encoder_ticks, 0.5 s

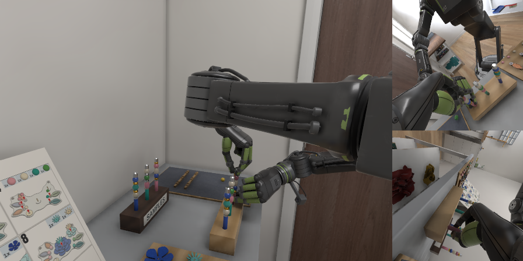R joints 69 -3 -96 41 -18 49 4, 535 216 69, 46 81 -37, -87 50 1, 0, tips 15 36 124, 16 55 126, 7 45 62, -10 43 56, -22 41 51. L joints 91 29 -97 46 129 -99 -111, 539 219 153, 0 -1 -100, 63 78 -1, 0, tips 17 -40 124, 26 -57 126, 6 -49 123, -10 -43 56, -22 -42 51. Torso joints 472. Base. Camera -65 479 404, 95 -22 -21, -22 -97 3
2832,2011,960,2520,1842,2606,2092,0,15,36,124,16,55,126,7,45,62,-10,43,56,-22,41,51,3080,2379,948,2575,3521,917,790,0,17,-40,124,26,-57,126,6,-49,123,-10,-43,56,-22,-42,51,472,0,0,2048

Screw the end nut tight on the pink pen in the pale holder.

2832,2010,960,2518,1842,2607,2091,18,15,23,124,15,71,125,7,44,66,-10,42,59,-22,40,53,3080,2380,948,2577,3521,917,790,20,16,-28,124,25,-67,126,5,-64,125,-10,-42,59,-22,-41,53,472,0,0,2048
